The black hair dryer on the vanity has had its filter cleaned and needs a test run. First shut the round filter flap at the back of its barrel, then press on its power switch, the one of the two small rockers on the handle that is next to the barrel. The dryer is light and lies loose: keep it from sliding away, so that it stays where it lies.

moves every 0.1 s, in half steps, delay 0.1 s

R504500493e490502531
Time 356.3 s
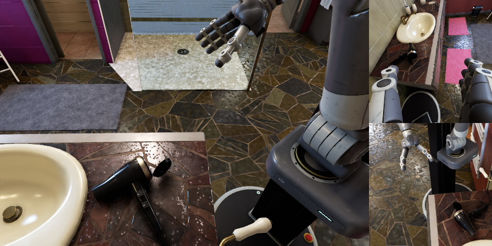C547 R526581404427564477486519597152t500408676i530590678m500590678r470590678e565510321

R504504493e485504531
R498508492501500498500e492500527
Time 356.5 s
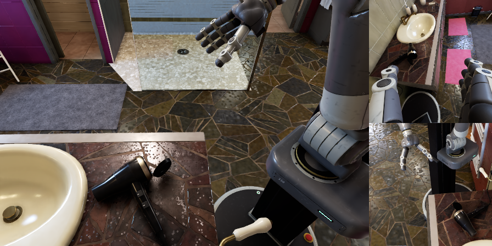C547 R526581403427564476486519597152t500408676i530590678m500590678r470590678e564510321

R492512486502498496500e494500524
R486518481502496496500e494502519
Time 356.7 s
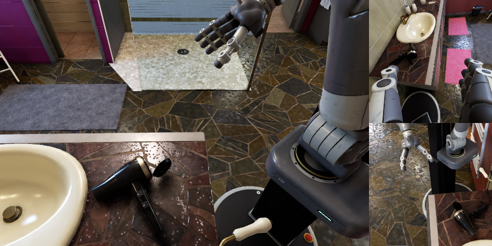C547 R525582403427564476485519597152t500408676i530590678m500590678r470590678e564510321

R478524474505494496500e494502515
R471530470506494494500e492502510
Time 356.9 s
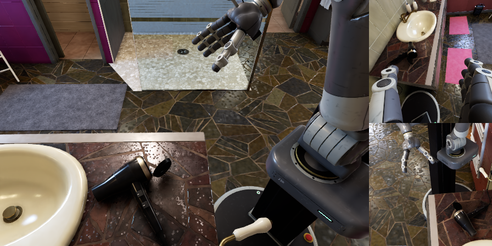C547 R523584401429566476484518597152t500408676i530590678m500590678r470590678e564510320

R465538465507494492500e492502507
R460544460508492493500e493502505
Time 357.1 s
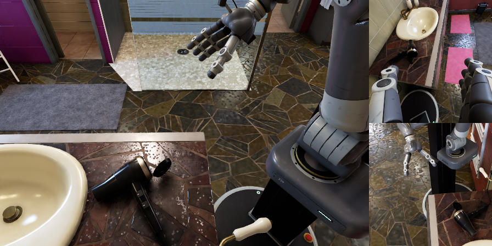C547 R519588399431568475482517597152t500408676i530590678m500590678r470590678e564511317

R459546454508492493500e495502502
R456548451509494491500e496502500
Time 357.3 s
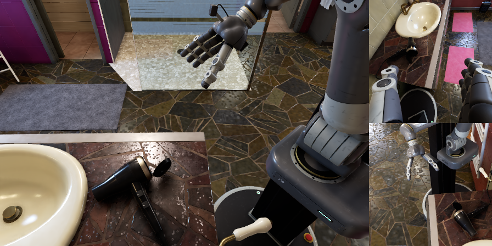C547 R513594393434571475478514597152t500408676i530590678m500590678r470590678e564512313

R457550446511494492500e496500498
R458554443511494492500e499500497
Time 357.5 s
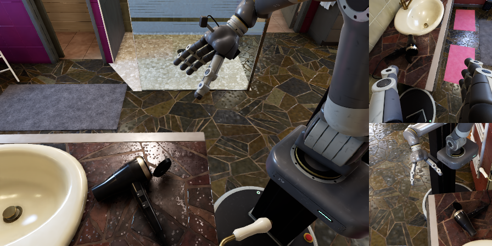C547 R508600388437574476476511596152t500408676i530590678m500590678r470590678e565512308

R461554442514494492500e501502498
R464552441514496492500e502500496
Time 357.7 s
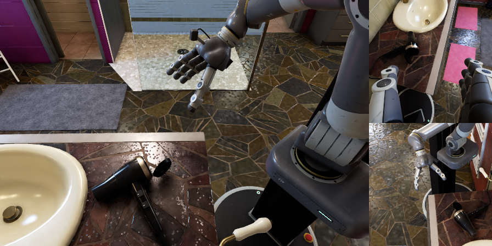C547 R503606382439576478474507596152t500408676i530590678m500590678r470590678e566513304

R469550440513496493500e501500498
R473548442513498493500e502500501
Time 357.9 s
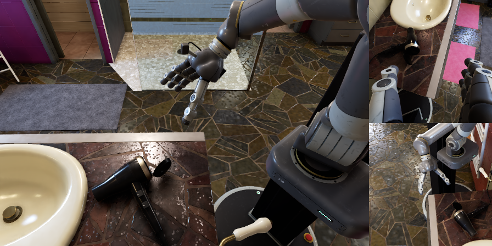C547 R499610378441578480473504596152t500408676i530590678m500590678r470590678e567513302

R480546445513498493500e501498503
R484542446513498493500e500498504
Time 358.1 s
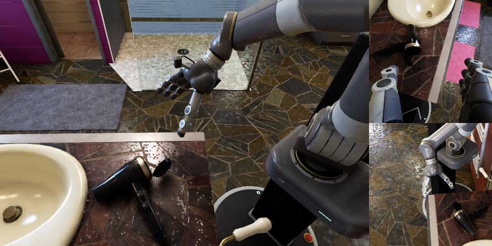C547 R496616372443581483472500596152t500408676i530590678m500590678r470590678e569514298

R489538450512500495500e501496507
R495534456512500495500e499496511
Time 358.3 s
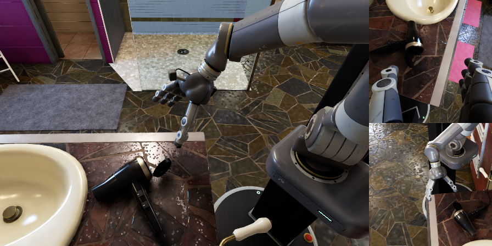C547 R494620367445583486471496596152t500408676i530590678m500590678r470590678e571514294

R498530462511500497500e494496515
R500526466508500498500e490494518
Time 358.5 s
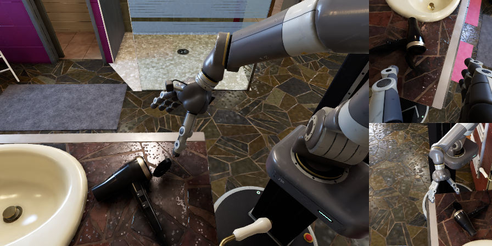C547 R493624363447584490471493595152t500408676i530590678m500590678r470590678e574515291

R502520471506500497500e487494523
R503514479506502497500e484492525
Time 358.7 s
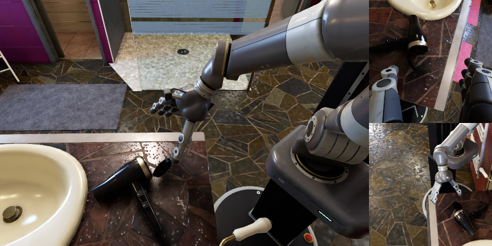C547 R493627359447585492471490595152t500408676i530590678m500590678r470590678e576515289

R503510486e480492528
R506504489503500499500e475492532
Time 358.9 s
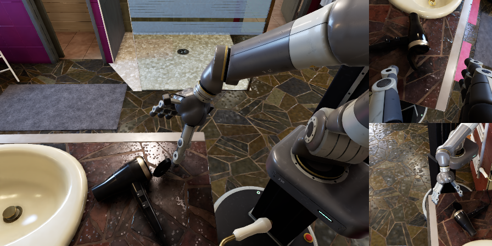C547 R492628358448585495472489595152t500408676i530590678m500590678r470590678e578515288

R506502494e472492535
hold
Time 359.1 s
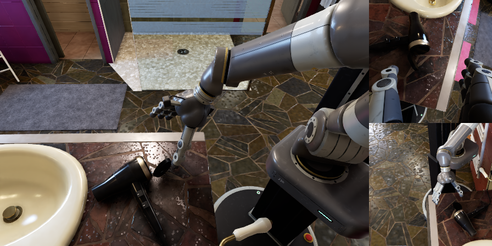C547 R493628357448585495472488595152t500408676i530590678m500590678r470590678e578516287

hold
hold
hold
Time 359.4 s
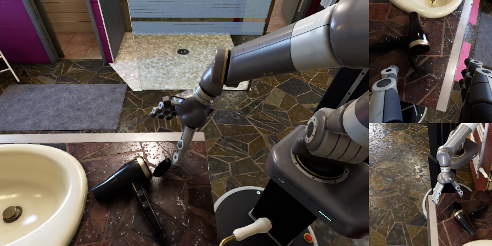C547 R493628357448585495471488595152t500408676i530590678m500590678r470590678e578515287

hold
R506500494
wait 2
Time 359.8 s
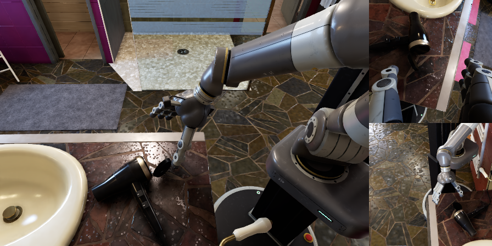C547 R493628357448585495471488595152t500408676i530590678m500590678r470590678e578516287

hold
R504524500500500500500
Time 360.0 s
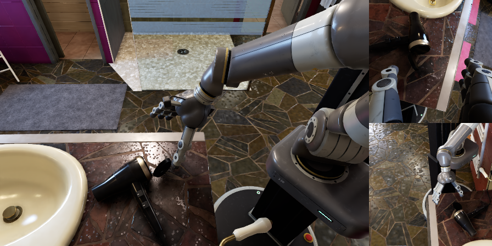C547 R493628357448585495471488595152t500408676i530590678m500590678r470590678e578516287

R503546506
R495548518499500502500e424494575
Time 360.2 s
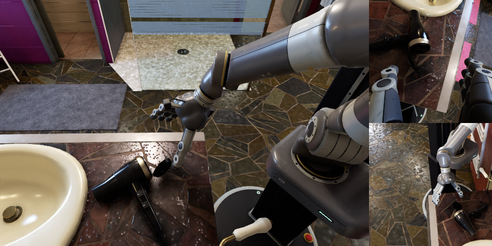C547 R493632358448585495471488595152t500408676i530590678m500590678r470590678e577515289

R487540527e403516552
R479528534501500503500e400522548
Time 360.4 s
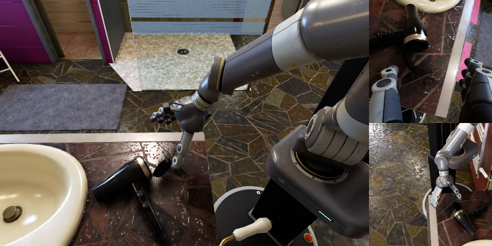C547 R491638362447585494471488595152t500408676i530590678m500590678r470590678e568515296

R471514541e408520554
R466500545
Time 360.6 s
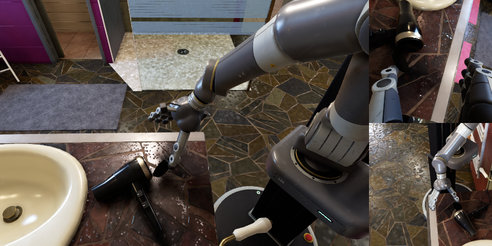C547 R488640365447584494471488595152t500407676i530590678m500590678r470590678e565515299

R461494538
R460494523501502503500
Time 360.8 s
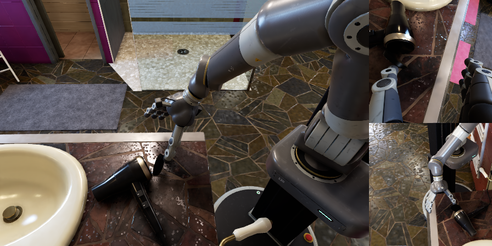C547 R484640371446584494471488595152t500407676i530590678m500590678r470590678e559516303

R463500514
R468504508501500503500
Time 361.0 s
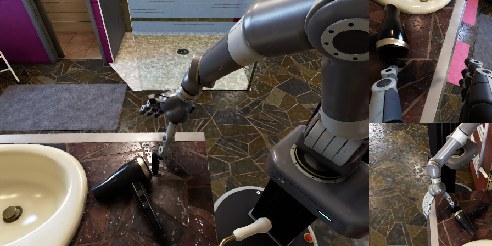C547 R479640373446584494472488595152t500407676i530590678m500590678r470590678e555518304

R471508502
R480508498
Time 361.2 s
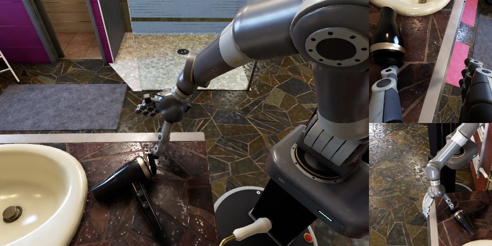C547 R476641374446584494471488595152t500407676i530590678m500590678r470590678e551520305

R488504498
R492500498501500503500
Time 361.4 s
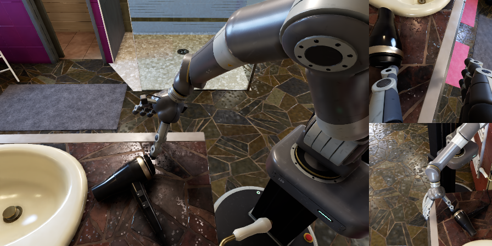C547 R473642374446584494471488595152t500407676i530590678m500590678r470590678e549521305

R496500498
hold
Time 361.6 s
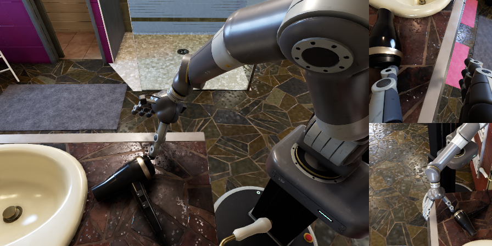C547 R473642374445583494471488595152t500407676i530590678m500590678r470590678e548522305

hold
R503494495
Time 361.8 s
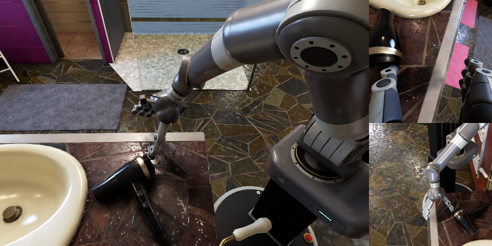C547 R473642374445583494471488595152t500407676i530590678m500590678r470590678e548522305

R509474489
R516452479
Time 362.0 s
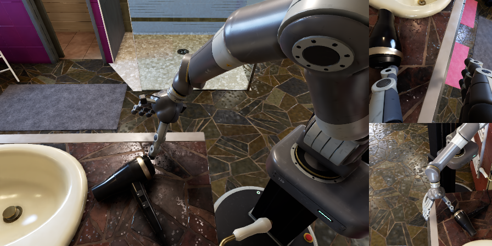C547 R473640374445583494471488595152t500407676i530590678m500590678r470590678e551520305

R517442457e534486484
R511442438e546482482
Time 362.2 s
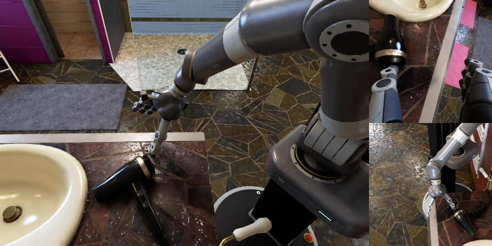C547 R475635372445583494472488595152t500407676i530590678m500590678r470590678e555518304

R501458420e547482489
R494480412e524498481
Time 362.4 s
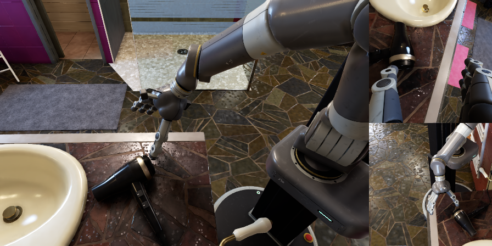C547 R475629364444583494472488595152t500407676i530590678m500590678r470590678e564515301

R485500412e493516467
R478514415e472524464
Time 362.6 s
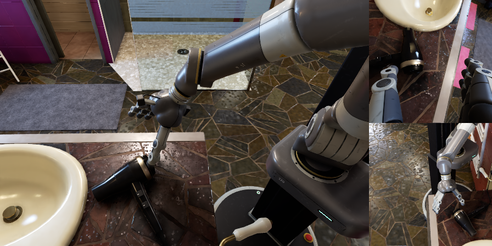C547 R474628353445583494472488595152t500407676i530590678m500590678r470590678e572514295

R481518430e463524475
R487518449500500500500
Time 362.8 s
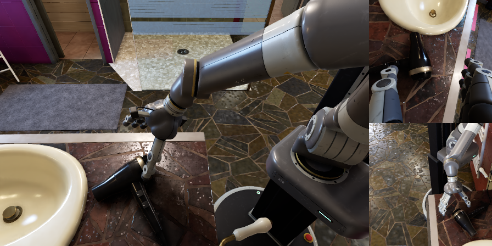C547 R472630346445583494472488595152t500407676i530590678m500590678r470590678e573515292

R495510472
hold
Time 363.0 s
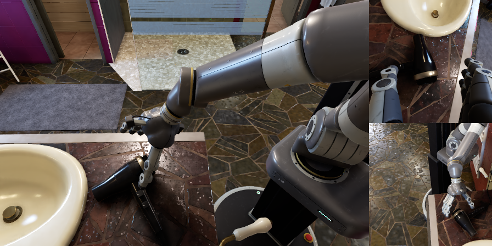C547 R470632342445583495472488595152t500407676i530590678m500590678r470590678e572517288

hold
hold
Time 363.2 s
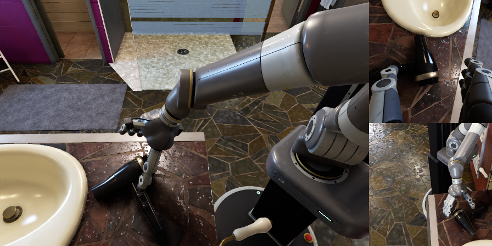C547 R470632342445583494472488595152t500407676i530590678m500590678r470590678e572517288

R487514491
R475528486
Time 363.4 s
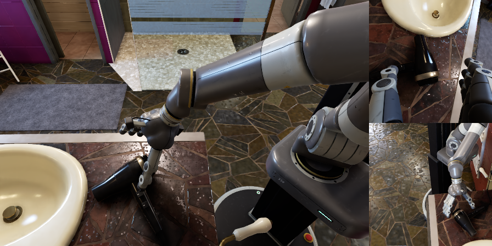C547 R470632342445583494472488595152t500407676i530590678m500590678r470590678e572517288

R478534490
R491532495
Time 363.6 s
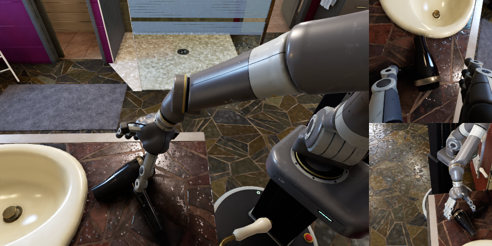C547 R466636341445583494472488595152t500407676i530590678m500590678r470590678e568519287

R498528499
R500524500499500502500
